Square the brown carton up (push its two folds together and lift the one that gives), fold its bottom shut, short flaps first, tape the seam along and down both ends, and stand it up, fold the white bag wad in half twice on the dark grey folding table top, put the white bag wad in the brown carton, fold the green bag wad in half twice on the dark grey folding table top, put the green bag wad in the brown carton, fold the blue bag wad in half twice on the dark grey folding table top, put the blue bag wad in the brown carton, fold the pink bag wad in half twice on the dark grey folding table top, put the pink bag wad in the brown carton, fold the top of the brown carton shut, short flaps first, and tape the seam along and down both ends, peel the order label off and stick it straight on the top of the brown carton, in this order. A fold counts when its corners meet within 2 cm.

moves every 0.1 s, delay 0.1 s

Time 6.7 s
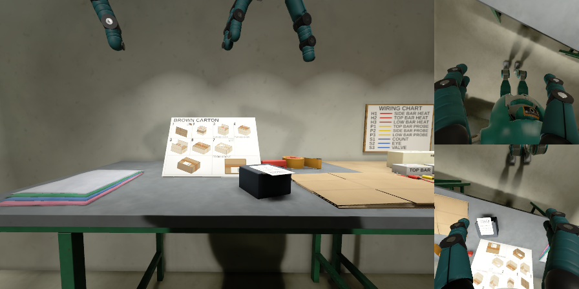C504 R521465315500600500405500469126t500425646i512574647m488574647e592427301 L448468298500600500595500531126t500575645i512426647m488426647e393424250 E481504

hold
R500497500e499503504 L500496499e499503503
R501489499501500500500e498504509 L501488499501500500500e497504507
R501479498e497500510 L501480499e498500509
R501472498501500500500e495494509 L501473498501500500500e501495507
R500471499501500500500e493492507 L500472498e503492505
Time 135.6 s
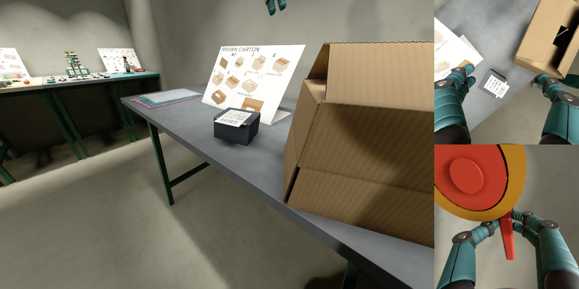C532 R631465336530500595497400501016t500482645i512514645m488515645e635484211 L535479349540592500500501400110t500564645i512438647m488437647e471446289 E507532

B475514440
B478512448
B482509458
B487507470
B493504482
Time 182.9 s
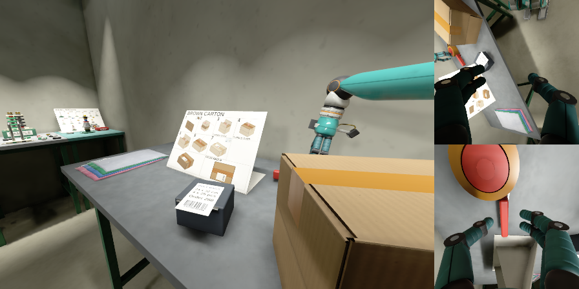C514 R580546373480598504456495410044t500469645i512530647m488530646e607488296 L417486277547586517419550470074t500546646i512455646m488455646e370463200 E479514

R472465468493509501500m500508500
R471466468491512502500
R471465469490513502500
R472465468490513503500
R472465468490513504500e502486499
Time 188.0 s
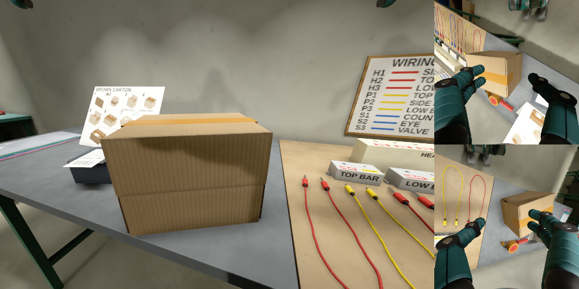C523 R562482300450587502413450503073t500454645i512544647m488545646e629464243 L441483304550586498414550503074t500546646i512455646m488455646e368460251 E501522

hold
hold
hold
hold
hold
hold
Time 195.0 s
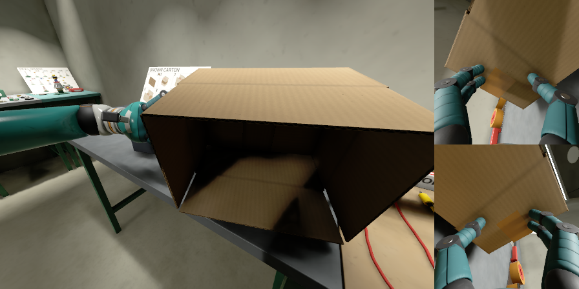C527 R556529311403499525511408538073t500454645i512545646m488545647e609524222 L484527328598499480493592461074t500546645i512455646m488454647e393518274 E512527

R488509501482499503500 L511510496482501506500
R488503501482500502500 L511504496483500507500
R487498501482501501500 L512500496483499508500
R488496502482502501500i500501501 L512497496483498508500
R488495501481502500500 L512496496483498508500m500502500
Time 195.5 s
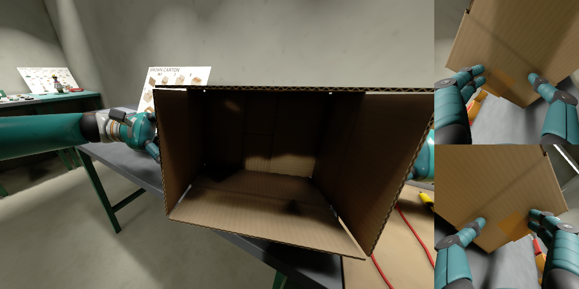C527 R556534312404502527517429568074t500454645i512545646m488545647e610523222 L485533329598502482486571431074t500546645i512455646m488455647e393517274 E512527

R487496501481502500500t500499500 L512497495482498508500i500501502m500500499
R487497501481503500500 L511497495483497509500m500498499
R487498501481503499500m500501500 L512497495483497509500
R487499500481502499500t500500501m500499499 L512498495483498509500t500500501
R487500500481502499500i500501502 L512499495483499509500i500501502
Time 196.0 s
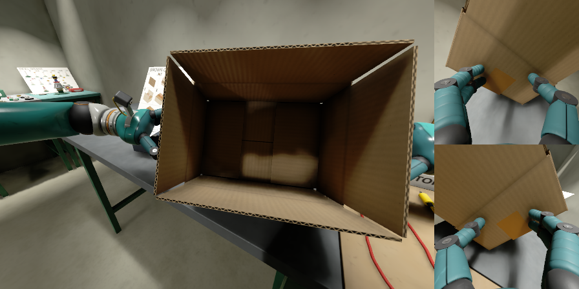C527 R557533312406512531523457587075t500454645i512545646m488547648e615518219 L484532329598512487483543411074t500546645i512455646m488456647e387511275 E512527

R487500500481501498500m500499499 L512500495483499509500
R487500500481501498500 L512499494483499509500t500499501
R487500500482501499500 L512499494484499509500
R488500501482500500500t500499501 L512499495484500508500
R487499501482500500500 L512499495484500507500
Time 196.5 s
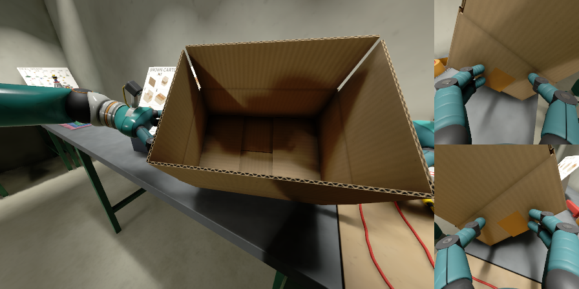C527 R557534311407524528526489596074t500454645i512545646m488545647e619511220 L484533328596524485482511402074t500546645i512455647m488455646e385503278 E512527

R487500501482500500500 L512500495484500507500
R488499501483499501500 L512499495484501506500
R488499501484499501500 L512498496484501505500
R488499501484500502500t500498501 L512498496485500505500t500500501
R487498501484500503500 L512498495485500504500
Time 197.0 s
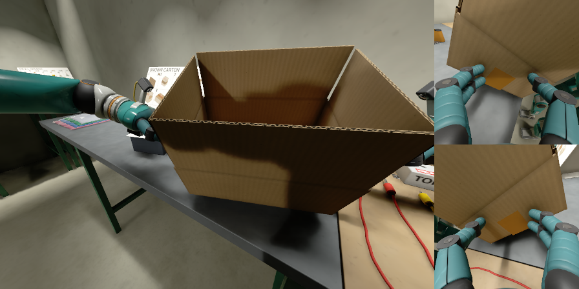C527 R557535311407531519527520594073t500455646i512545647m488545647e620506226 L484533328592531477482480404073t500546646i512454647m488455646e388498282 E512527

R487498501485499503500 L512499496485500503500
R488498501486500503500t500498501 L513499496486500502500i500502500
R488499501487500504500 L513498496486500502500
R488499501488500504500t500497501 L512498496487500502500t500500501
R487499502492500503500 L512499496492499501500
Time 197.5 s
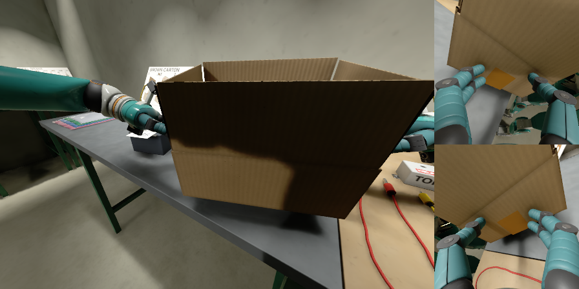C527 R557534311406531512525544586073t500455646i512545647m488545647e618504230 L484533327590530469484456412074t500546646i512455647m488455646e392498286 E512527

hold
Rt500497500 L512499496i500501500
hold
R488501501t500501500i500498500m500498500 L512501496
R488513501499500500500t500505500i500495500m500495500 L512513497499500500500t500499500
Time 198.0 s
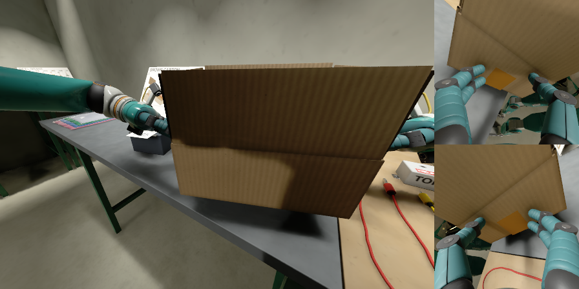C527 R557535311404528509523552582074t500454646i512545647m488545647e618504232 L484533327590528466485447416074t500547646i512456646m488455646e393498286 E512527

R488527501498500500500t500506500 L512527497498500501500
R488534502497500501500t500504500i500496500m500498500 L512534496
R488532502t500503500i500496500 L511532496498500501500i500501501
R488525502499500500500t500501500i500496500m500502500 L511525495
R488517502i500497501 L512517495
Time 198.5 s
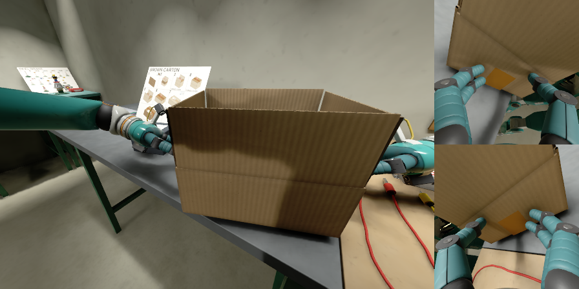C527 R556548310404528508522555580071t500456645i512546646m488541647e613511234 L484546328589528465485445418074t500546645i512455646m488455646e398505286 E512527

R488510502t500500501m500502500 L512511496
R487509502i500499501 L511512495i500500502
R487508501 Li500498502
Rt500502501m500501500 Lt500496500
Lt500495500i500496502
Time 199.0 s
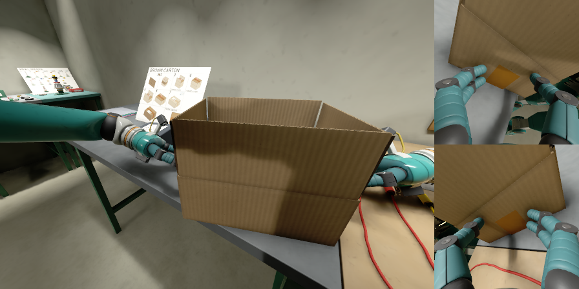C527 R557553311404527508522556580074t500452645i512543646m488543647e610513235 L484552328590528466486445418075t500549645i512459646m488455646e400508286 E512527

Lt500494501i500495502
R489502501m500501500 L510502495t500496501i500492502m500498500
R497499500500500499500i500503501 L502500497t500496501i500491501
R507497498t500501501i500504501m500502500 L492498500i500491501e497504496
R517494497m500503500 L483494503t500499500i500492500e494505494
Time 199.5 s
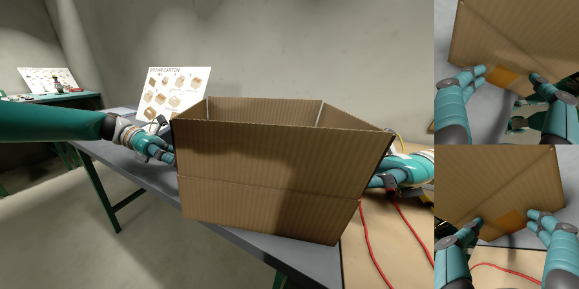C527 R557553311404527508522556580074t500452645i512543646m488544647e610513235 L484552327590528466486445418074t500547646i512456647m488454646e400508286 E512527

R523489496501499499500t500504500i500495500m500496500 L479490503501501500500t500496499i500502499m500505500e493500494
R517482494508494496500t500512500i500489500m500488500 L482482500509507499500i500509499m500511500e492491499
R511475492516488493500i500488500 L486474497518513499500t500496499i500510499m500505500e492483503
R507471490520484492500t500511500i500488500m500488500 L490470495522516499500t500495500i500511500m500505500e491480505
R506466491522483491500t500512500i500488500m500488500 L491467494523517499500i500505500m500503500
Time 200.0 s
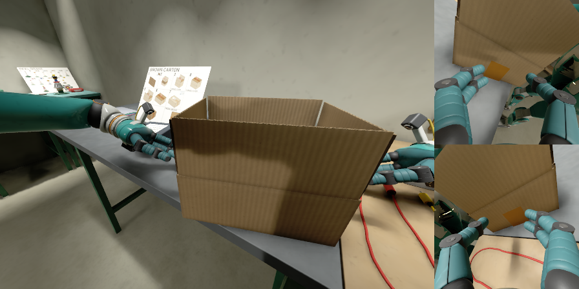C527 R565546307405532503518544588058t500462646i512537647m488536647e615507233 L475544328586532461477456413066t500542645i512457646m488461646e396506284 E512527

R505468490521483491500t500512500i500487500m500488500 L491469493523517499500i500505500
R505466490521482491500t500513500i500488500m500488500 L492467493523517499500t500494500i500505500m500505500
R504467489522482491500t500505499i500496499m500496499 L492467493523517499500t500499500i500502500m500501500
R504467490522483492500t500513496i500490497m500490497e510476497 L492468493523518499500
R504467489521483492500t500504499i500497499m500497499 L492467493523517499500
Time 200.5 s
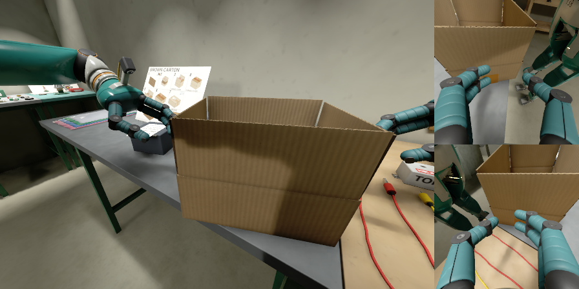C527 R568528302414550490491504600026t500478646i512521647m488521647e621496232 L470527324573550454448497414054t500536645i512465647m488465647e390494286 E512527

R504467489521483491500t500511497i500491498m500492498 L492467493523517499500
R504467489521483491500t500497502i500501502m500501502 L491467492523517499500
R504467490521483491500t500504499i500497500m500497500 L492467492523517499500e491476497
R504467490522483491500t500494502i500504501m500503501 L492468492523517499500
R504467489522483492500t500496501 L492467492523517499500
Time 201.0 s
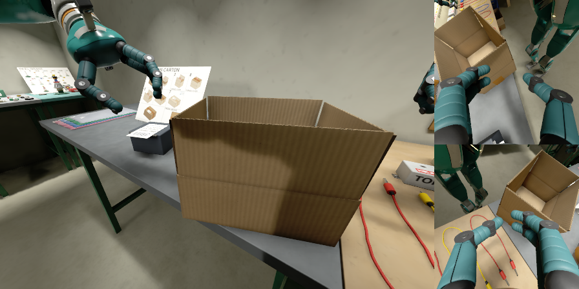C527 R570510296428568489458470586014t500485644i512515646m488516646e625484229 L465509319560568459425531442056t500537645i512464647m488464647e385482285 E512527

R504468488521483492500i500503501 L491468492522517499500
R504467488521483491500m500501501 L491467492523517499500
R505467489521483491500 L492468492523517499500
R504467489521483491500 L492467492523517499500
R504468488521483491500 L491468491522517499500
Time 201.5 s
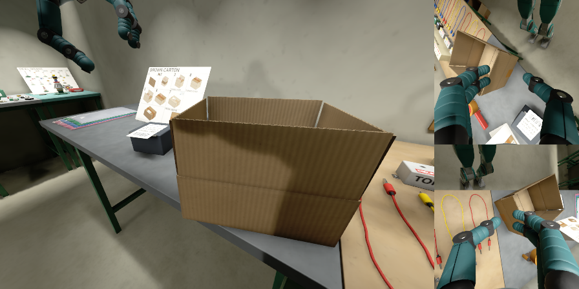C527 R573492290443582500429450550020t500481645i512518647m488518647e628474225 L460492315551582475414549486056t500537645i512464647m488464646e380472282 E512527

R504470489520484492500e504483488 L492470492521515499500
R503482493512490495500e503488491 L495481495513509499500
R501494498 L498494498504504500500
L500501501500501500500
hold
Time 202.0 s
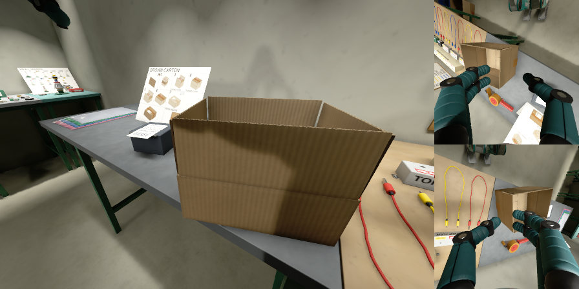C527 R575480286452587511416450520020t500481645i512518647m488518647e630467220 L457480312549587489416550520056t500537645i512464647m488464646e377466279 E512527

hold
hold
hold
B500501500
L500500500 B501503500
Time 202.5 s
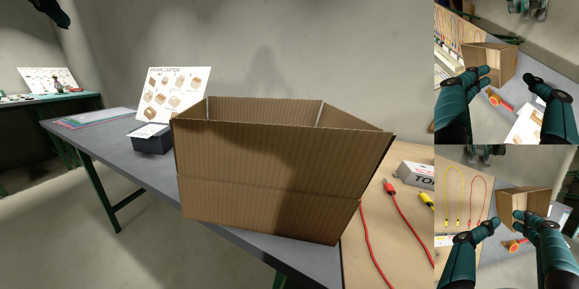C527 R575480286451587511416450520020t500481645i512518647m488518647e630467220 L457480313549587489416550520056t500537645i512464647m488464646e377466278 E512527

B501504499
B501505499
B502506499
B502508499
B502509498
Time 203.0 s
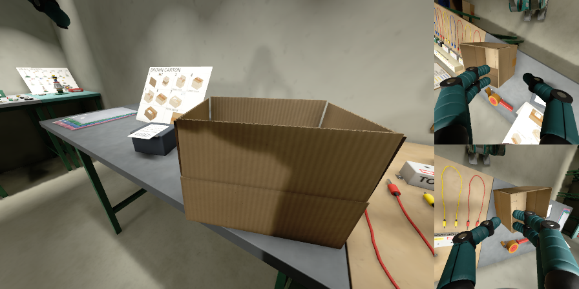C527 R575480286451587511416450520020t500481645i512518647m488518647e630467220 L457480312549587489416550519056t500537645i512464647m488464646e377466278 E512527

B503510498
B503512498
B503513498
B503514497
B504515497
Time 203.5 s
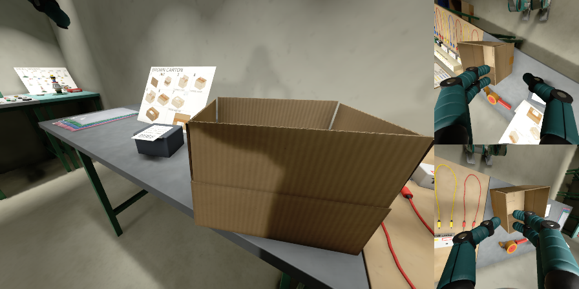C527 R575480286451587511416450520020t500481645i512518647m488518647e631467220 L457480312549587489416550519056t500537645i512464647m488464646e377466278 E512527

B504516497
B505518497
B505519497
B505520497
B505521496
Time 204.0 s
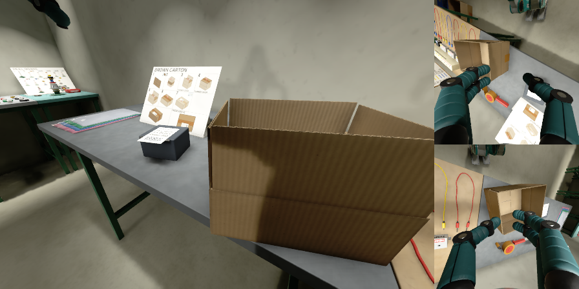C527 R575480286451587511416450520020t500481645i512518647m488518647e631467220 L457480312549587489416550519056t500537645i512464647m488464646e378466278 E512527

B506522496
B506523496
B506524496
B506526495
B507527495
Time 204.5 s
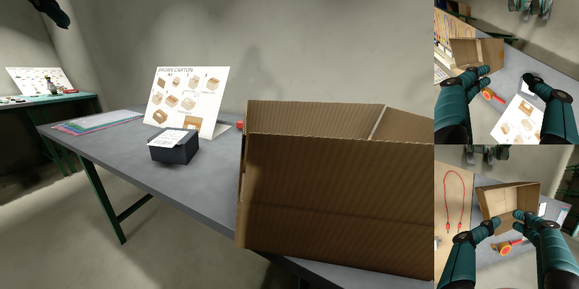C527 R575480286451587511416450520020t500481645i512518647m488518647e631467220 L457480312549587489416550519056t500537645i512464647m488464646e378466277 E512527

B507527495
B507528495
B507529495
B508530494
B508531494
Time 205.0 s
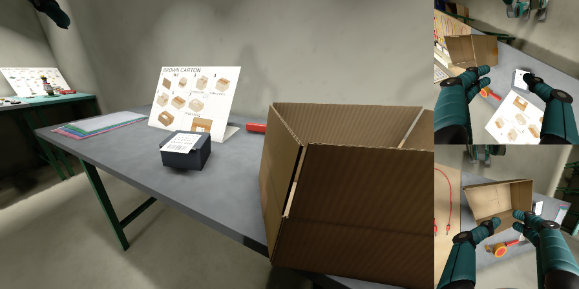C527 R575480286451587511416450520020t500481645i512518647m488518647e631467220 L457480312549587489416550519056t500537645i512464647m488464646e378466277 E512527

B508532494
B508533494
B509534494
L500500500 B509535494
B509535494
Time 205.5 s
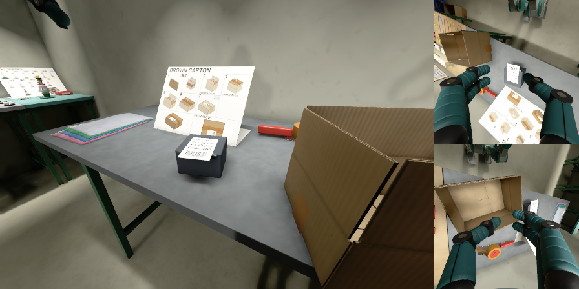C527 R575480286451587511416450520020t500481645i512518647m488518647e630467220 L457480312549587489416550519056t500537645i512464647m488464646e377466278 E512527

B509535494
B509536494
B509537493
B510538493
B510538493
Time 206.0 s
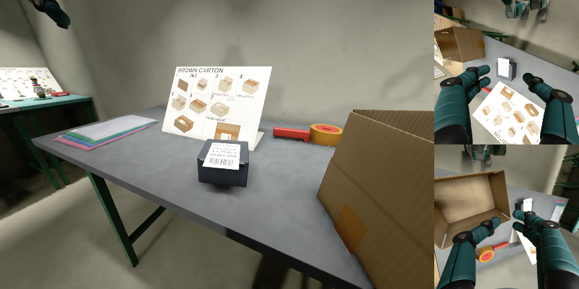C527 R575480286451587511416450520020t500481645i512518647m488518647e632467220 L457480312549587489416550519056t500537645i512464647m488464646e379466277 E512527

B510539493
B510539493
B510539493
B510540493
B510540493
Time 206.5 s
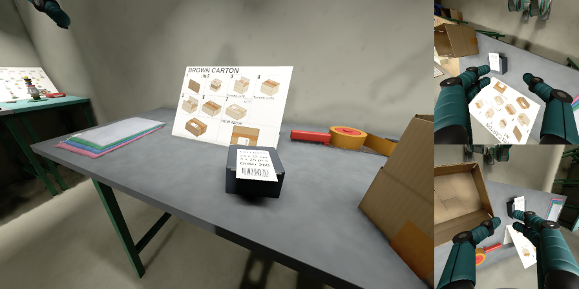C527 R575480286451587511416450520020t500481645i512518647m488518647e632467220 L457480312549587489416550519056t500537645i512464647m488464646e379466277 E512527

B510540493
B511541493
B511541492
B510541492
B510541493
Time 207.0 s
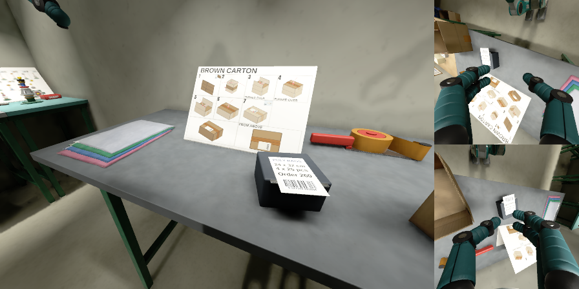C527 R575480286451587511416450520020t500481645i512518647m488518647e632467219 L457480312549587489416550519056t500537645i512464647m488464646e379466277 E512527

B511542493
B511542492
B511541492
B510541493
B510541493
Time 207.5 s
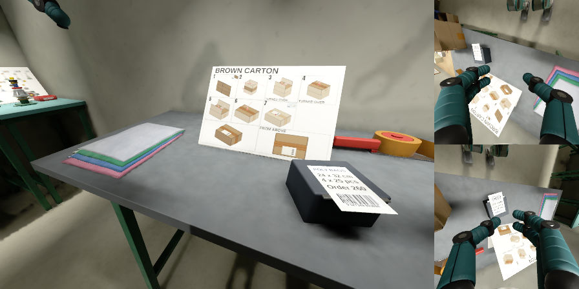C527 R575480286451587511416450520020t500481645i512518647m488518647e632467219 L457480312549587489416550519056t500537645i512464647m488464646e379466277 E512527

B511541492
B511541492
B510541493
B510541493
B510541493
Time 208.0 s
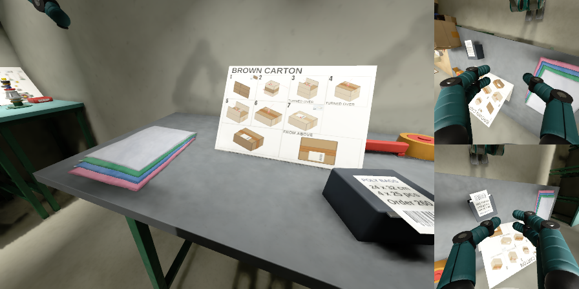C527 R575480286451587511416450520020t500481645i512518647m488518647e632467219 L457480312549587488416550519056t500537645i512464647m488464646e379466277 E512527

B510540493
B510540493
B511539493
B510539493
B510539493
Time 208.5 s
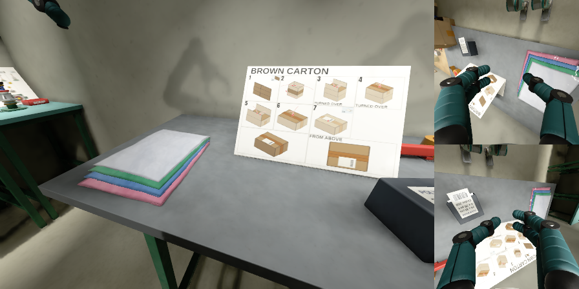C527 R575480286451587511416450520020t500481645i512518647m488518647e632467219 L457480312549587489416550519056t500537645i512464647m488464646e379466277 E512527

B510538493
B510537493
B509537493
B509536493
B509535494
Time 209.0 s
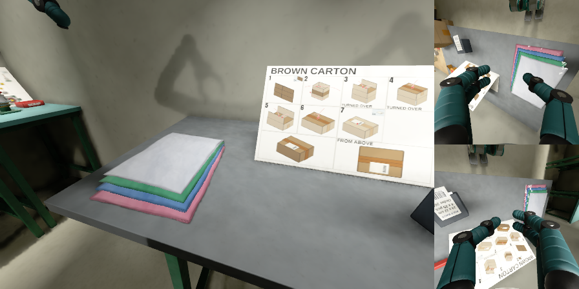C527 R575480286451587511416450520020t500481645i512518647m488518647e632467219 L457480312549587489416550519056t500537645i512464647m488464646e378466277 E512527

B509535494
B509535494
B508534494
B508532494
B508531494
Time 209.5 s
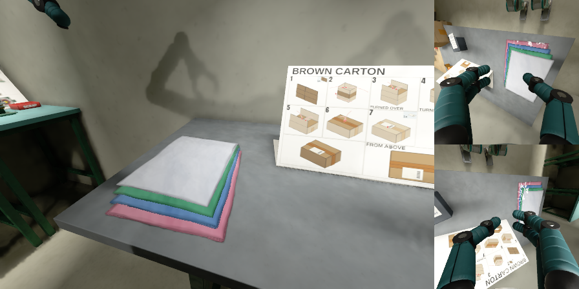C527 R575480286451587511416450520020t500481645i512518647m488518647e632467219 L457480312549587488416550519056t500537645i512464647m488464646e379466277 E512527

B508531495
B508530495
R499500500 B508529495
B507528495
B506528495
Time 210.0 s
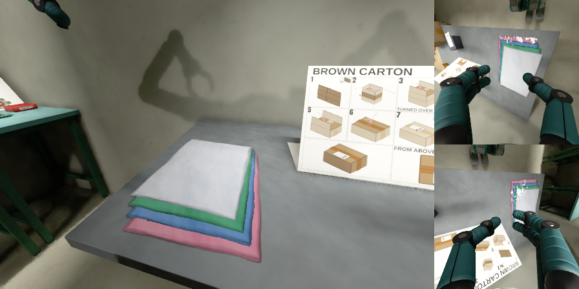C527 R575480286451587511416450520020t500481645i512518647m488518647e631467220 L457480312549587489416550519056t500537645i512464647m488464646e378466277 E512527

B506527495
B507525495
B507524496
B506523496
B505522496
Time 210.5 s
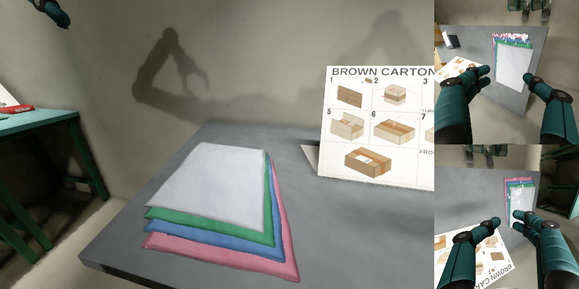C527 R575480286451587511416450520020t500481645i512518647m488518647e630467220 L457480312549587489416550519056t500537645i512464647m488464646e377466278 E512527

B505521496
B505520496
B505518497
B504517497
B504516497
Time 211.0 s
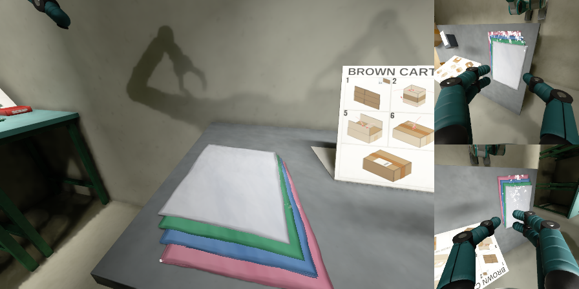C527 R575480286451587511416450520020t500481645i512518647m488518647e631467220 L457480312549586489416550519056t500537645i512464647m488464646e378466278 E512527

B504515497
B504514498
B503513498
B503511498
B502510498
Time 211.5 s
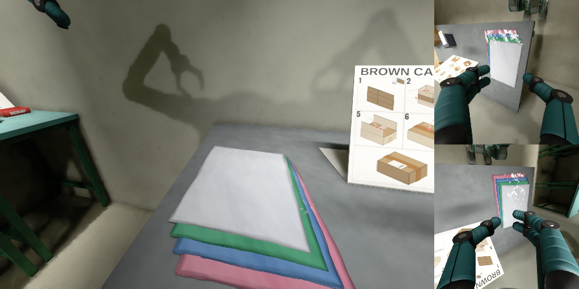C527 R575480286451587511416450520020t500481645i512518647m488518647e630467220 L457480312549587489416550519056t500537645i512464647m488464646e377466278 E512527

B502509498
B502507499
B502506499
B501505499
B501504499
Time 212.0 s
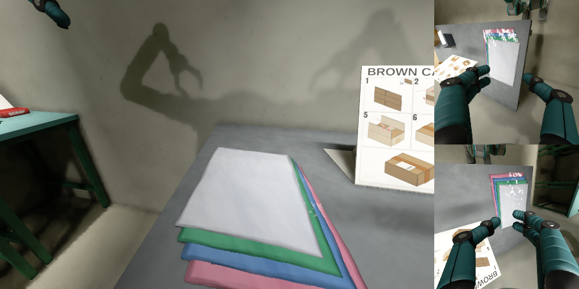C527 R575480286451587511416450520020t500481645i512518647m488518647e630467220 L457480312549586489416550519056t500537645i512464647m488464646e377466278 E512527

hold
hold
hold
hold
hold
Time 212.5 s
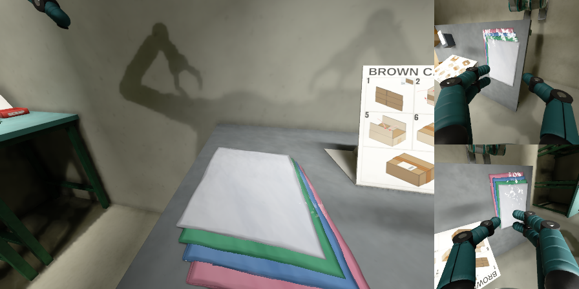C527 R575480286451587511416450520020t500481645i512518647m488518647e630467220 L457480312549587489416550519056t500537645i512464647m488464646e377466278 E512527

hold
E493505
E472520
E445539
E428551
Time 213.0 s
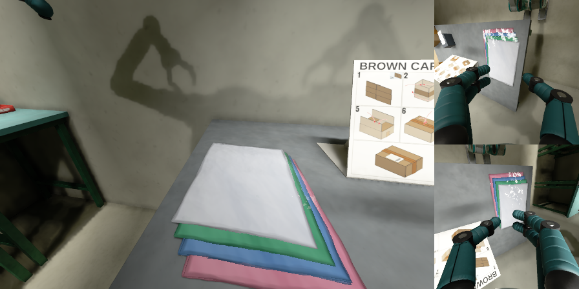C530 R571480291451587508415450515020t500481645i512518647m488518647e630466228 L452479310549587492415550514056t500537645i512464647m488464646e374465271 E509529

E433548
E456532
hold
hold
hold
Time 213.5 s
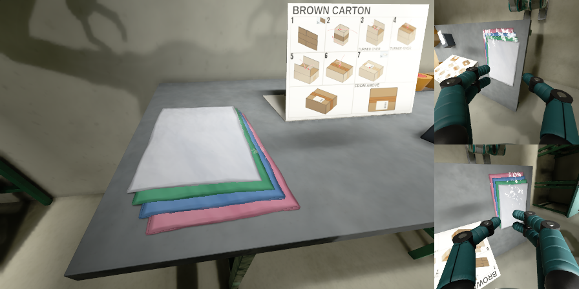C541 R552475309450587495414450492020t500481645i512518647m488518647e626462264 L432475296550587505414550491056t500537645i512464647m488464646e367461238 E493540

hold
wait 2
R500502501 L500502501
R500511502499500500500e499514507 L500511502499500500500e500515507
R499521503498500500500e498529513 L500521503498500500500e498531513
R499529503497500499500e499537515 L500529502497500499500e497539514
